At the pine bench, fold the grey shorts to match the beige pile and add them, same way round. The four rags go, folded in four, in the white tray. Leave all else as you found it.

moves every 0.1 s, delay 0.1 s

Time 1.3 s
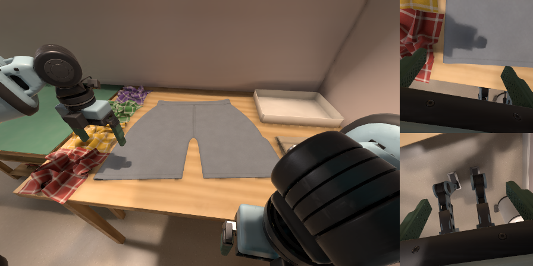C542 R521588263501600500599499484110e592557279 L424585331500600501599500485110e368543279 E508542

hold
R503496504501502500500e505492498
R508490511502505499500e512480496
R512485517503508498500e518468493
R514483520504509498500e520462489
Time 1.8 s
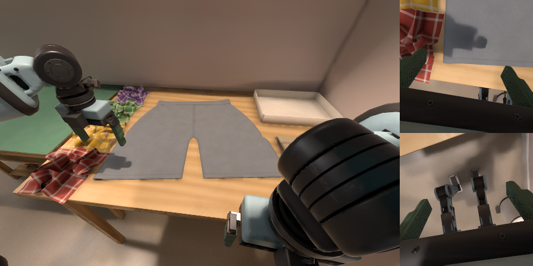C542 R523585266502600502598499479110e594553278 L424585331500600501599500485110e368543279 E508542

R516480524505511498500e521458485
R519477527506513498500e521457481
R521474529506514497500e518456479
R522472531506514497500e514463480
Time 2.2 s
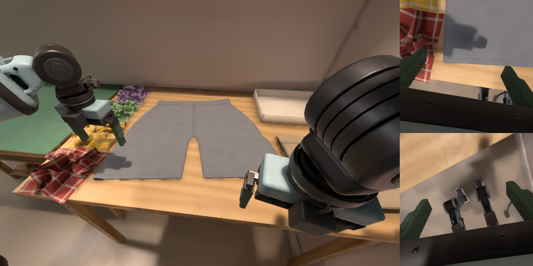C542 R531576277506599509592498462110e603536272 L424585331500600501599500485110e368543279 E508542

R522474531506514497500e511471482
R522474530507514497500e509474483
R520476527506513498500e505480487
R517479524505511498500
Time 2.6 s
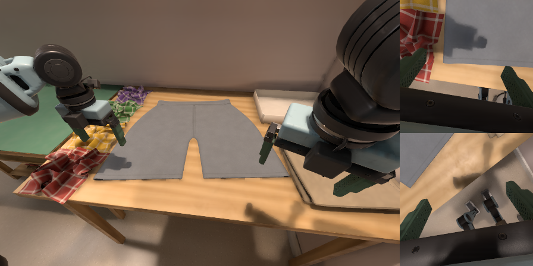C542 R541565290513598516582498443110e607522264 L424585331500600501599500485110e368543279 E508542

R515482521505510498500
R514484518505509498500
R510489512503506498500
R504495505
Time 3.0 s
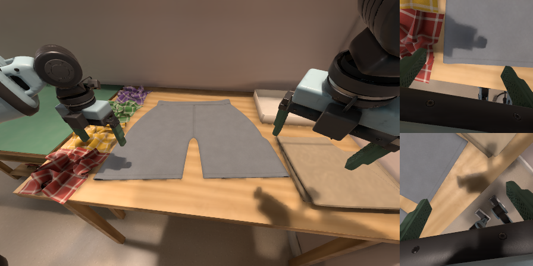C542 R547557299518596520573500432110e608518261 L424586331500600501599500485110e368543279 E508542

hold
hold
hold
E496510
E486534
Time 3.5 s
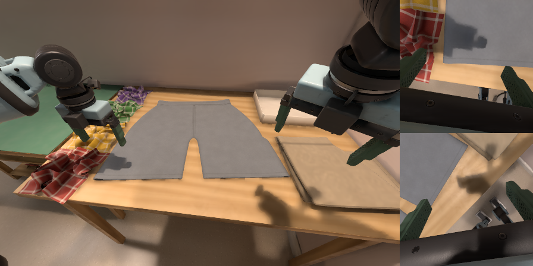C542 R547557299519596520573500432110e608517261 L423586331500600501599500485110e368543279 E508542

E474560
E468575
E471567
hold
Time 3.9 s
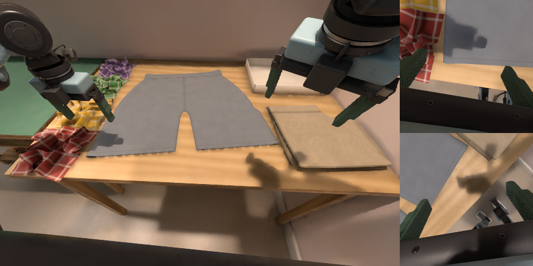C554 R541553305517596522579500438110e605514273 L415582326500600501600500494110e364539270 E504553

hold
hold
hold
hold
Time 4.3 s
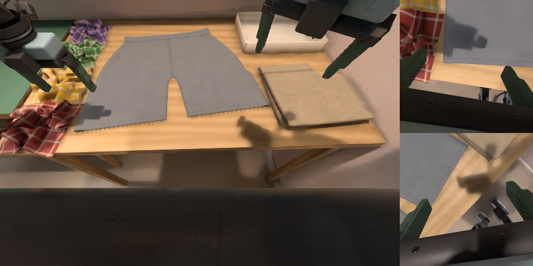C562 R536550310516596523582500443110e602511281 L409579322500600501600500500110e362536263 E500562

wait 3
B503504500
B506509501
B510514502
B514518503
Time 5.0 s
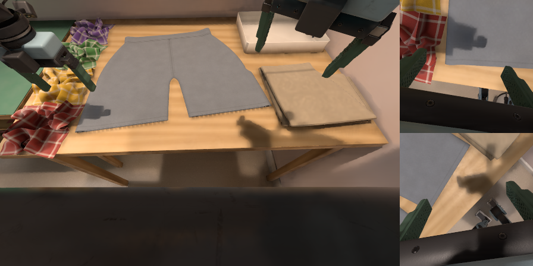C562 R536550310516596523582500443110e602511281 L409579322500600501600500501110e362536262 E500562

B517523503
B520527503
B522530504
B524533504
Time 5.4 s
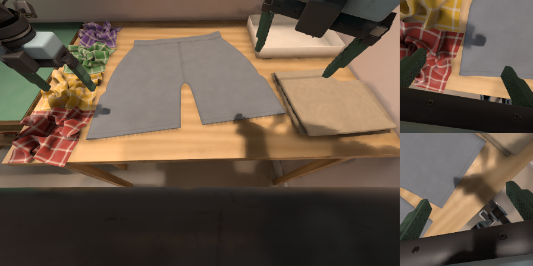C562 R536550310516596523582500443110e603511280 L409579322500600501600500500110e363536262 E500562

B526535504
B527536504
B527537505
B527537505
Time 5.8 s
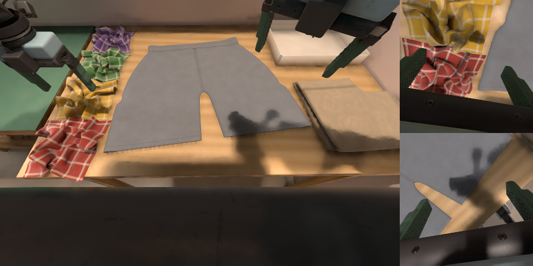C562 R536550310516596523582500443110e602511281 L409579322500600501600500500110e362536263 E500562

B527537505
B526536504
B524533504
B522530504
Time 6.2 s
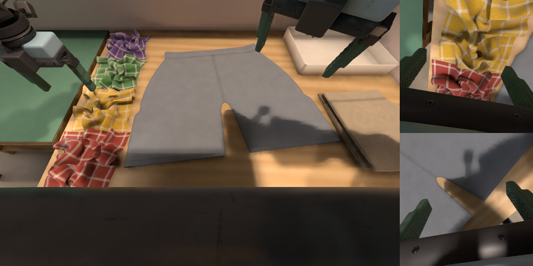C562 R536550310516596523582500443110e602511281 L409579322500600501600500500110e362536262 E500562

B520527504
B517524503
B514519502
B511515502
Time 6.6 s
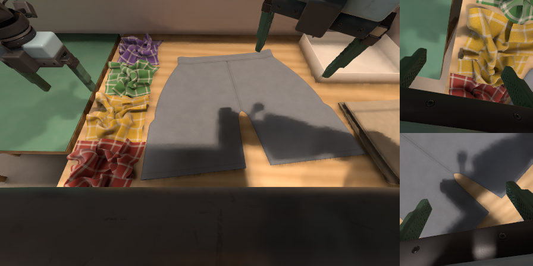C562 R536550310516596523582500443110e603511280 L409579322500600501600500500110e363536262 E500562

B507510501
B504505501
hold
hold
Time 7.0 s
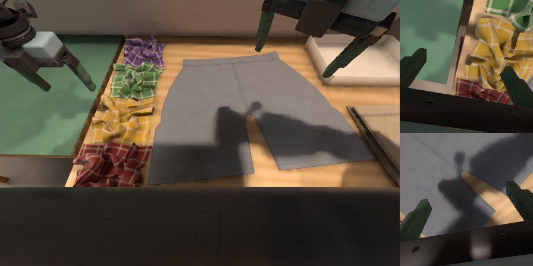C562 R536550310516596523582500443110e602511281 L409579322500600501600500500110e362536263 E500562

hold
hold
hold
hold
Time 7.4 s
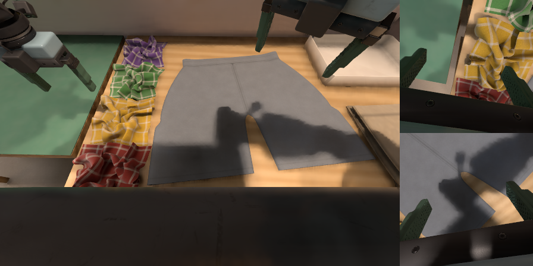C562 R536550310516596523582500443110e602511281 L409579322500600501600500500110e362536263 E500562

hold
R483504493497496501493 L516500511504499500494
R466508485495491501486 L533500522508499500487
R459510483494489501500 L540501528509499501500
R460512482493490502493 L539501528509499501493
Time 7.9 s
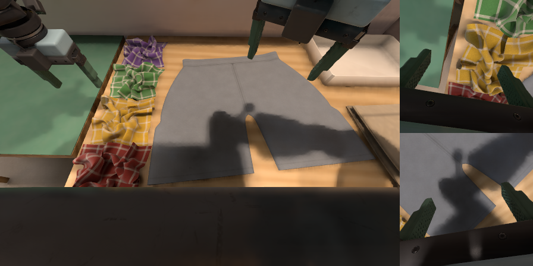C562 R529552307514597520586499449096e597511284 L416579327500600506600500501097e365536267 E500562

R460514482493490502500 L539501527510499500500e523497525
R461515482494489502493 L538502527511498500492e522497522
R462517482494489502500e469504512 L537502528511498501500
R463518482493489502493 L538503529511499501493
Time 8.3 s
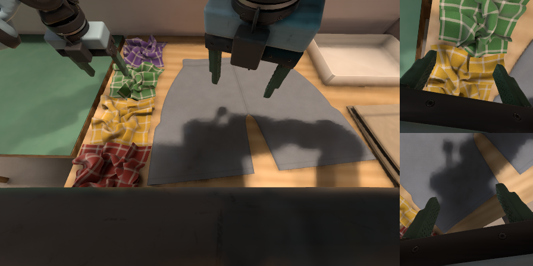C562 R512557299509599512593496463082e584512291 L433579339499598520600501504082e375535278 E500562

R464520482493489502500 L538503529511499500500
R465522481492488502492 L537505529511499500492
R466523481493488503500 L537504530512498501500
R467524481493489503492 L537505529512498501491
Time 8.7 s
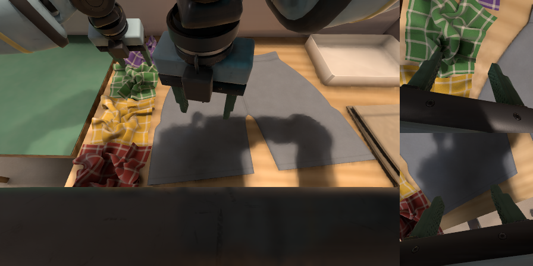C562 R494567290505600502598496482067e567519297 L451581353497593537600501506067e392536290 E500562

R469525482493489502500 L536506530512499500500
R469526482493488502492 L535507530512499500492e534504515
R470527481493488502500 L535507531513498501500e535504513
R471528481493489502496 L534508531512498501497e536506511
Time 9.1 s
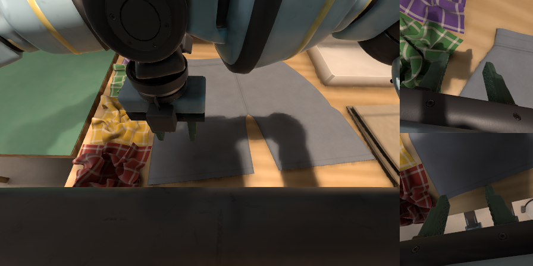C562 R481578282502600492600498500051e554528299 L467584366495585552600500509050e407538297 E500562

R473530482495492502500 L532515529508499500500
R475532484497495502497 L529522526504500500497
R478535485 L526528524
R481533487 L522529521
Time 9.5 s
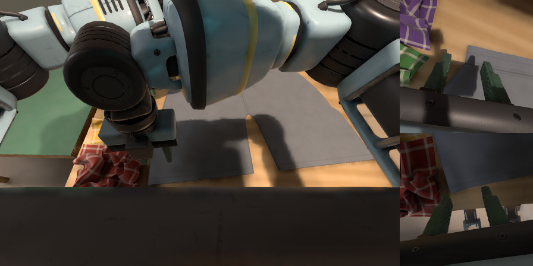C562 R471590275502599485599500510044e545535300 L479590377494580560599500511044e419543300 E500562

R489521491 L513520512
L504508504
hold
hold
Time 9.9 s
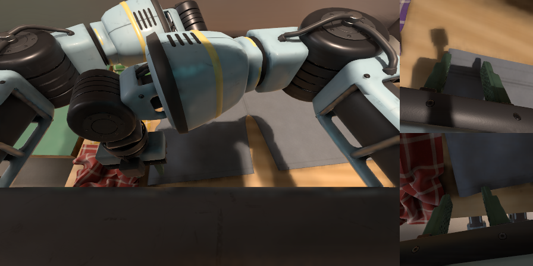C562 R466599271501599485599500511044e539541299 L485598383494580560599500511044e429548301 E500562

R500504501 L498504502
R500509501e500501500 L497509503
R501511500 L497511503
R501510500 L497511503
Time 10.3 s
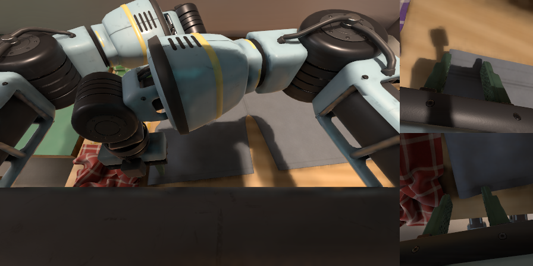C562 R466601271501599485599500511044e540541299 L484600383494579560599500510044e429549301 E500562

R501511500 L498511503
R501511501 L498510503
R501511501 L497510503
R501510500 L497510502
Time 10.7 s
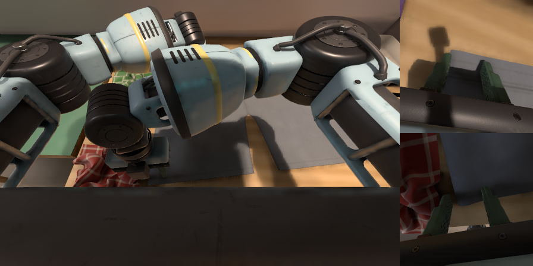C562 R466606271501599485599500511044e540543299 L483604384493580560599500510044e430551300 E500562

L498507501
R500502500 Le500499500
R500501501
hold
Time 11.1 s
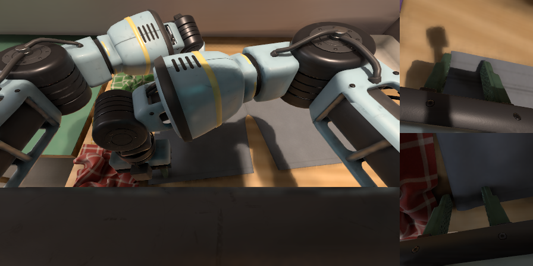C562 R466608272501599485599500511044e540545299 L483605385494579561599499510044e430552301 E500562

hold
R500502501 L498506501
R500504501500500500493 L498505501499500501490
R501504501 L499505501499500501490
R502503501500500500485 L500505501499499501490
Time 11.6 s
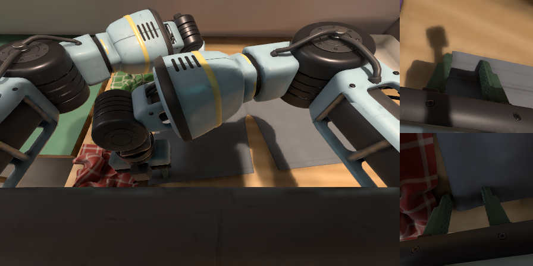C562 R466608272502599486599500511039e540545299 L483605385495579561600499510035e430551301 E500562

R502503501 L501505501499499501492
R503503501499500500490 L502505501499500501490
R504503501499500500490 L501505501499500501492
R503503500499500500490 L502505501499500501490
